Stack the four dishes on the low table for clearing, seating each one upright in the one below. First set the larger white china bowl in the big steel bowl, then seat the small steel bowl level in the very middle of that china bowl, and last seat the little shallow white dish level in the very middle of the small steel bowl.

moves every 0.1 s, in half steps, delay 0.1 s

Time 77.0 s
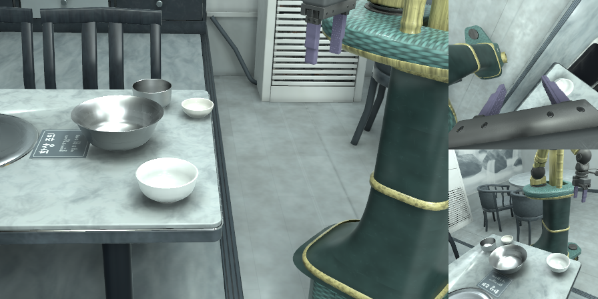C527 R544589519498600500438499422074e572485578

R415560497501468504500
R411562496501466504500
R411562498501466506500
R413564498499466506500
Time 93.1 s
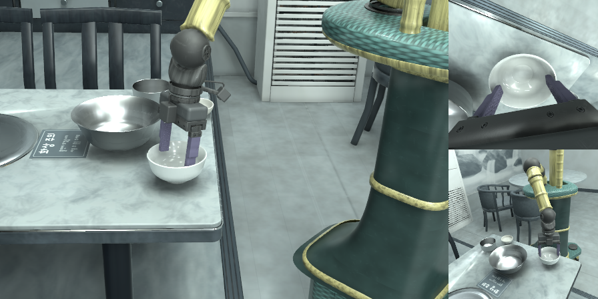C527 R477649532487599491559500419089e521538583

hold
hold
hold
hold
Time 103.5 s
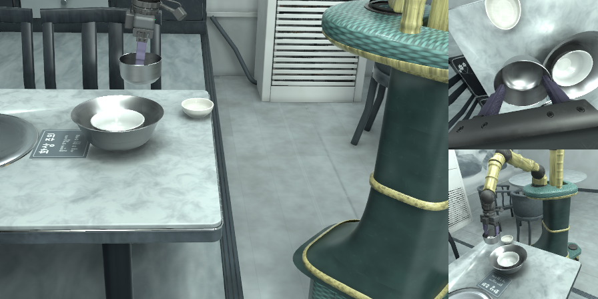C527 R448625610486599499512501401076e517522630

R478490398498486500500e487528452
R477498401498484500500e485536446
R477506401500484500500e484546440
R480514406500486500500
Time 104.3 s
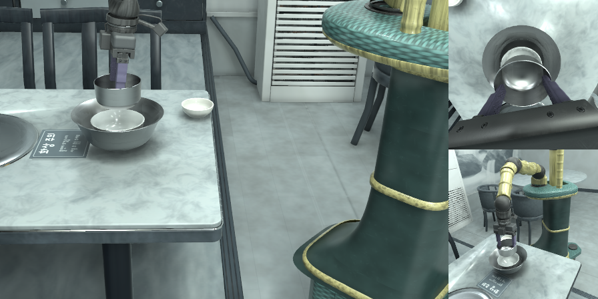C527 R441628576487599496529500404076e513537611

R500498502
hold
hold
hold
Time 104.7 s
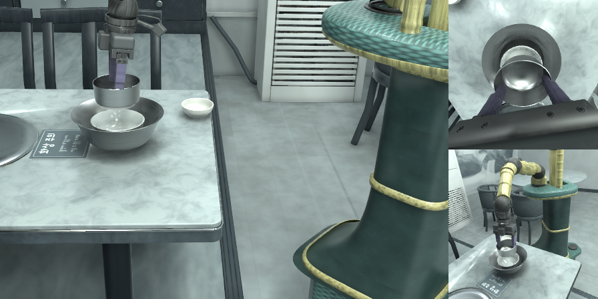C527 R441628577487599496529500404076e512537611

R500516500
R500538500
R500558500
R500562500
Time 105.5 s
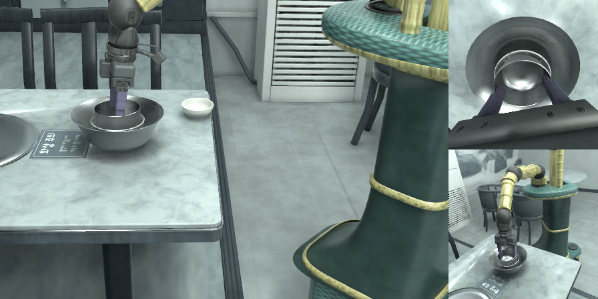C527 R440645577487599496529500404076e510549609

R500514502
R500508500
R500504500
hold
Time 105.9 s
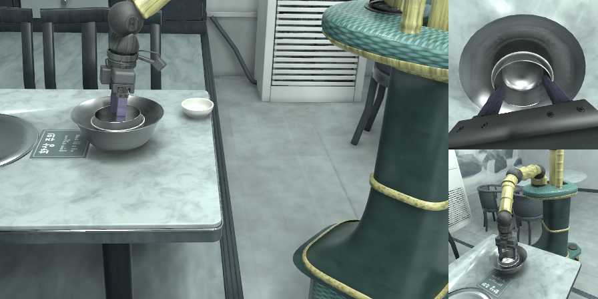C527 R440647577487599496529500404076e510551609

R500504502
hold
R500504502500502500490
R500502502500500502490
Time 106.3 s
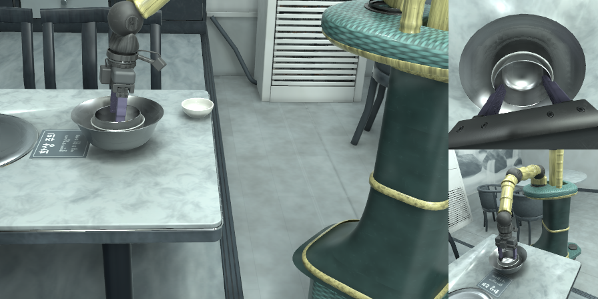C527 R440647577487599496529500404076e510551609

R502498500500500502469
R499492502
R497492505
R499478504
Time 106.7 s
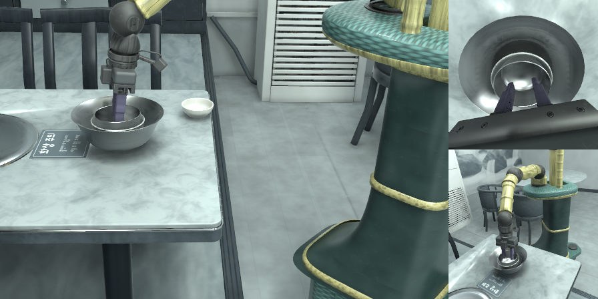C527 R440647577486599496528500404036e510550609

R505462505
R523450521500502500500
R545448541500506500500
R561460558500508500500
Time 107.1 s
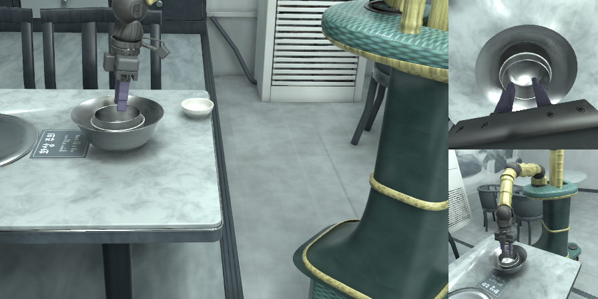C527 R443639580486599496527500404036e511543611

R571476566500510500500
R573492567500512500500
R573502567500512500500
R574508569500510500500
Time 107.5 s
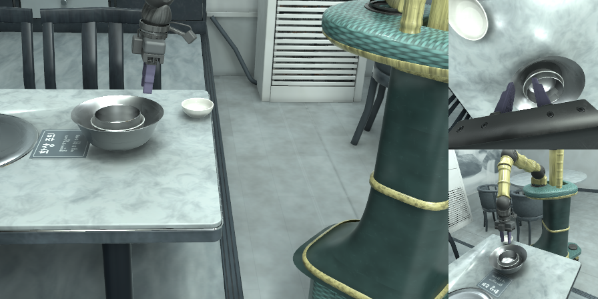C527 R460635596485599497518500402036e518520621

R573512567500510500500
R571520567500512500500
R569528568500512500500
R566534565502510500500
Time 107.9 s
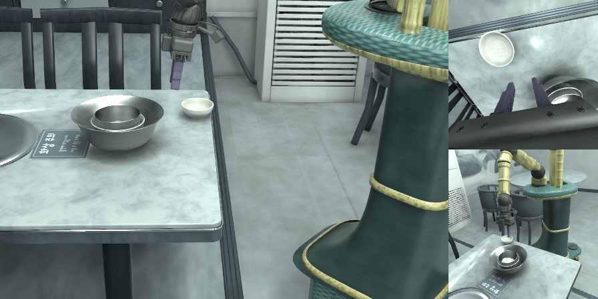C527 R475639611484599498510500401036e522513625

R559538558502510500500
R543534543500508500500
R529528528500506500500
R514514515
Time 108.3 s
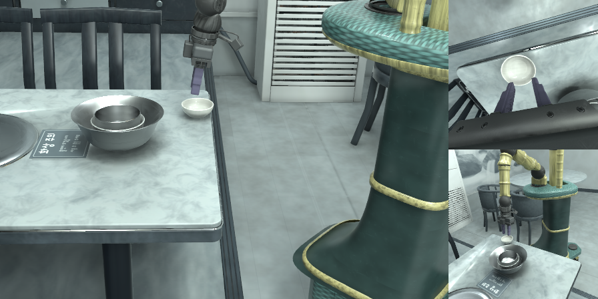C527 R485646620484599499504500400036e521514624

hold
R500500500
hold
hold
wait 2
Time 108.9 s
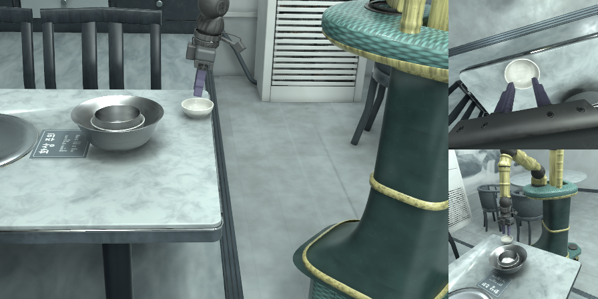C527 R486647621484599500504500400036e521515624

R500500498
hold
hold
R503498497
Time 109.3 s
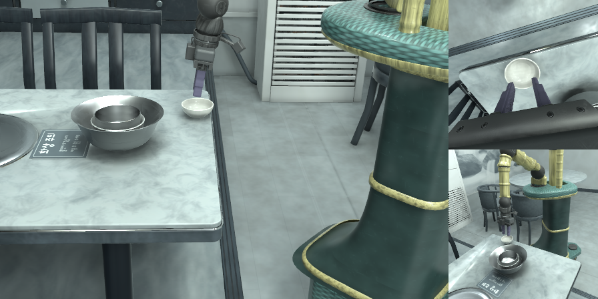C527 R485647620484599500504500400036e521515624

R502498500
R499508502
R499522502
R500532500
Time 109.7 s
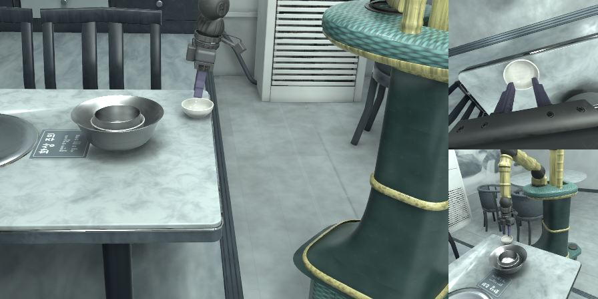C527 R486649620484599500504500400036e520517623

R500536498
R501532498
R502522500
R501514498500500500518
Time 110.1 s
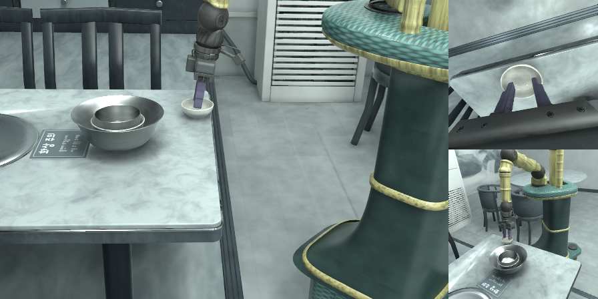C527 R486656620484599500504500400036e517522621

R500508498
hold
hold
R500492500
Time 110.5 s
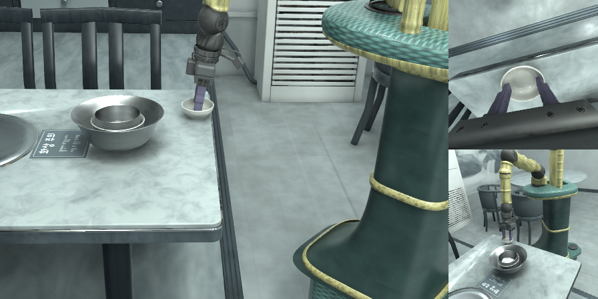C527 R486657620484599499504500400051e517523621

R498472499
R489446488500498500500
R476426475500496500500
R461420464500492500500
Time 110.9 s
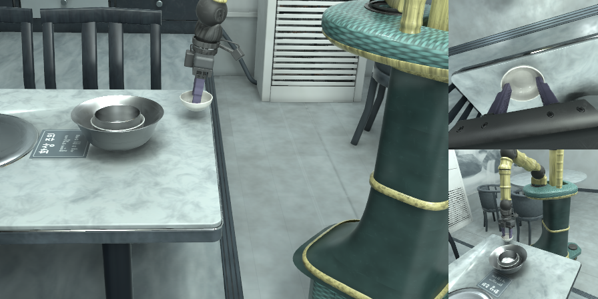C527 R483647617484599499505500400051e520516623

R447426451500490500500e518470523
R439438442500490500500
R434450435500490500500
R430462430500488500500
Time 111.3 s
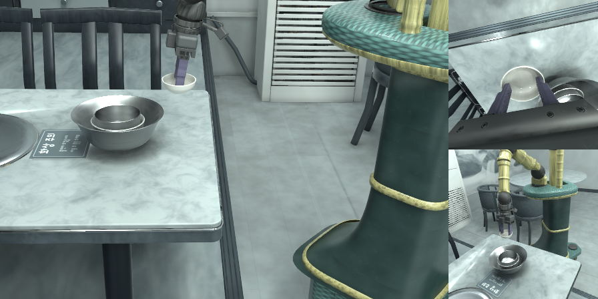C527 R470633606484599498513500401051e522512625

R428470429498488500500
R426480429498490500500
R425488427500490500500
R427496425500488500500
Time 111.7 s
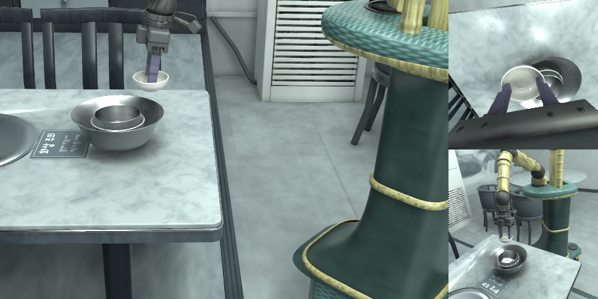C527 R455629591485599497521500402051e518521620

R428508429500490500500
R439516442499492502500
R457516455499492502500
R474510475
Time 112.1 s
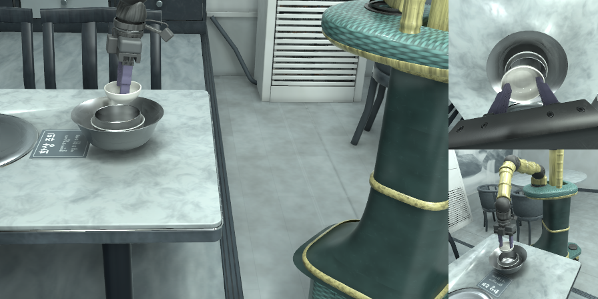C527 R442631578485599496527500404051e513537612

R488506491
hold
hold
hold
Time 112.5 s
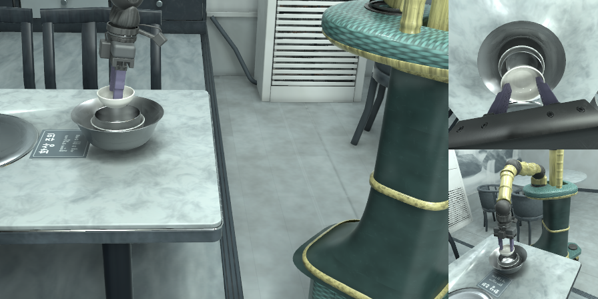C527 R440632577485599496528500404051e512539611

hold
hold
R501496504
hold
hold
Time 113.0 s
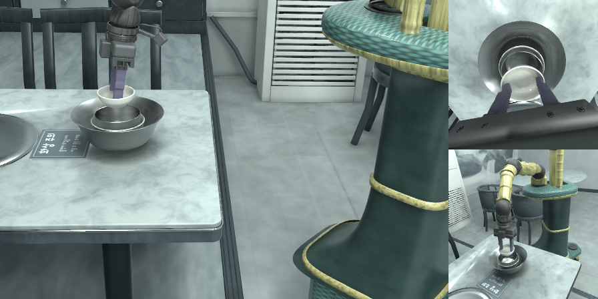C527 R440632577485599495528500404051e512539611

hold
R500516500
R500536500
R500554500
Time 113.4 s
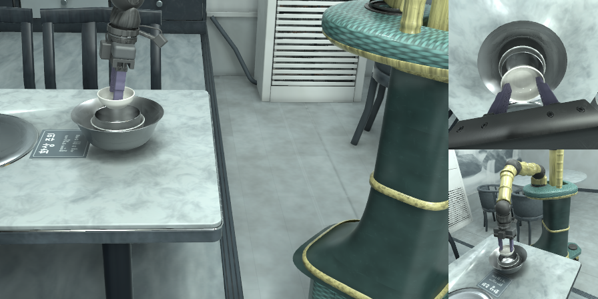C527 R440636577485599495528500404051e511541611

R502560500
R502554501
R500542502
R500530500
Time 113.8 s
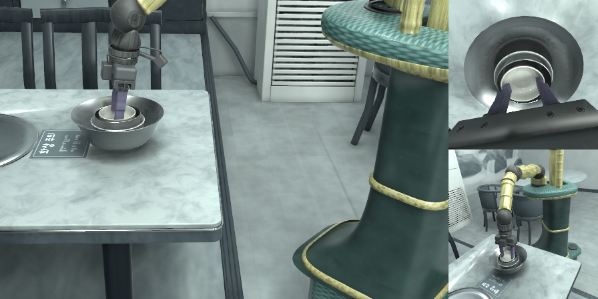C527 R440646578485599495528500404051e510548610

R505520495
R500514500
R497510505
R497504505
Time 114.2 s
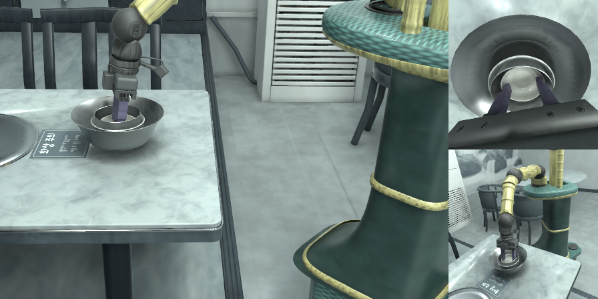C527 R441651577485599495528500404051e510552609

R500502502
hold
hold
R502500500502500500490
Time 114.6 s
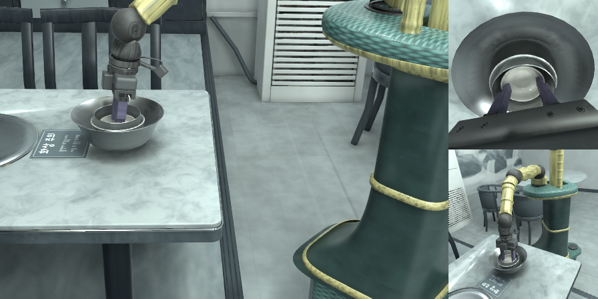C527 R440651577485599495528500404051e510552609

R501498498502500500490
R501496498500500500490
R500490500500500500494
R500474502
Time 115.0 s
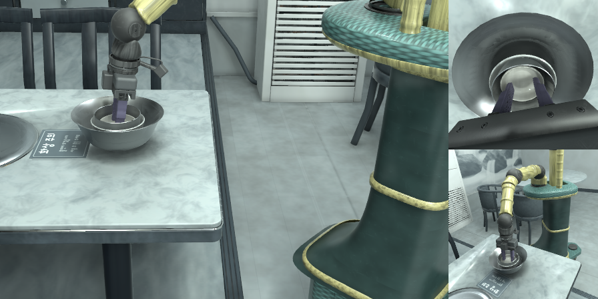C527 R441650577485599496528500404035e510552609

R500452500
R502422500
R509402502
R522392505e522408524
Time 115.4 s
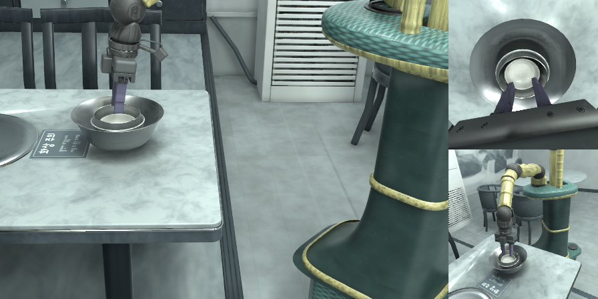C527 R441635577485599496528500404035e512540611

R540396511500500500540
R555408516500498500540
R564420518500498500540
R557442517500500500540
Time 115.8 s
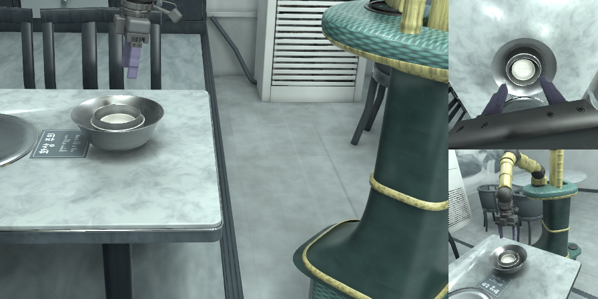C527 R452615580484599495529500404085e520518616

R542462515500502498525
R522482507
hold
hold
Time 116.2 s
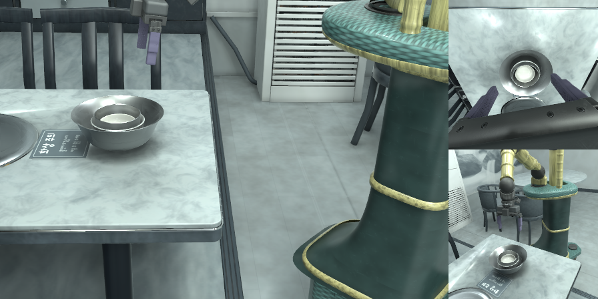C527 R458610582485599495528500404110e524510619

hold
hold
hold
hold
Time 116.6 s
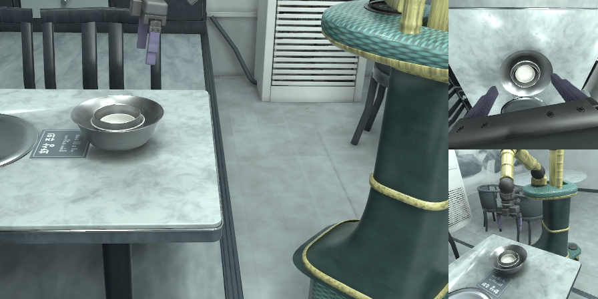C527 R457610582485599495528500404110e524511619

hold
hold
hold
hold
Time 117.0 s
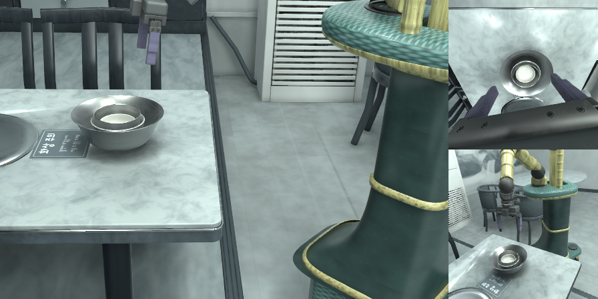C527 R457610582485599495527500404110e524511619

hold
hold
hold
hold
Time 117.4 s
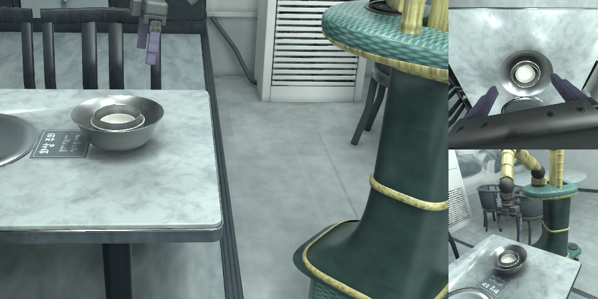C527 R457610582485599495528500404110e524511619

hold
hold
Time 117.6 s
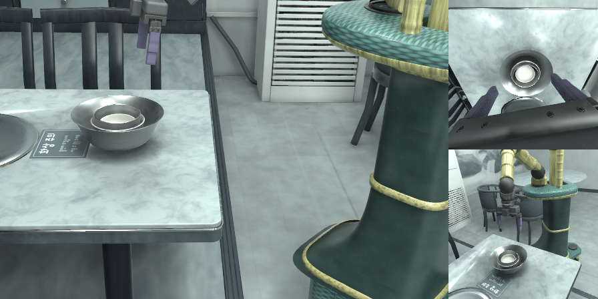C527 R457610582485599495528500404110e524511619

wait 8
R501498498
hold
R499500504
done
